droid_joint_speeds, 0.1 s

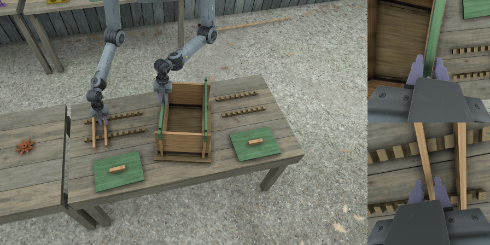R joints 7 3 30 57 -8 -56 -29, 420 -417 70, 18 2 -98, 11 -99 0, 24. L joints 18 5 -48 86 -21 -79 59, 468 -34 274, 34 -5 -94, -17 -99 0, 24. Torso joints 669. Base. Camera 1393 -27 1390, -57 7 -82, 11 99 0

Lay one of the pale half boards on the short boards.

[0.08, 0.06, -0.02, -0.26, 0.02, 0.17, -0.02, 0.75, 0.00, 0.00, 0.00, 0.00, 0.00, 0.00, 0.00, 0.75, 0.000, 0.000, 0.000, 0.00]
